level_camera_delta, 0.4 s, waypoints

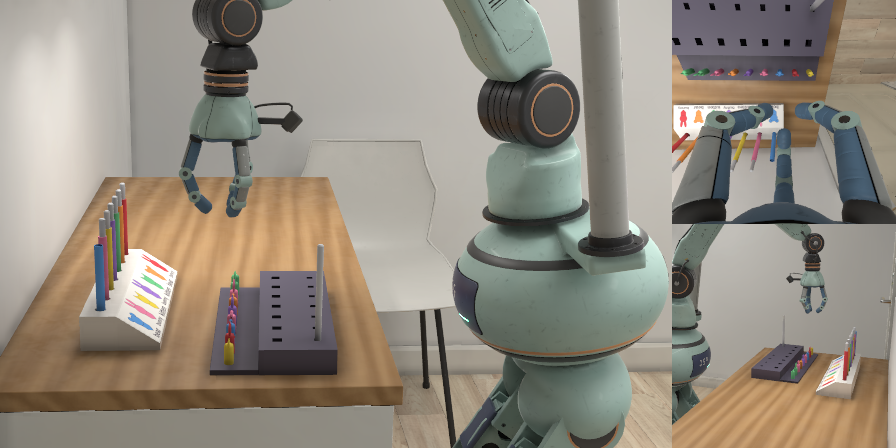R -146 344 1400, -2 100 -2, -43 -3 -90, 30, tips 0 -23 147, 20 12 146, -20 12 147. Base. Camera 558, 0 26 97, 100 -2 0

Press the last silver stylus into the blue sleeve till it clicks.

R631513454501501498500t500499499i500500500m500500499
